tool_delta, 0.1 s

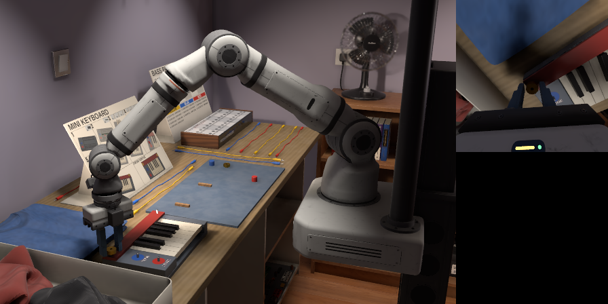R -284 653 1212, 0 100 0, 75 0 67, 31. Base. Camera 718, 0 32 95, 100 0 0

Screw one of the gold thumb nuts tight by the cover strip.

R500500500500500452500 B500500500
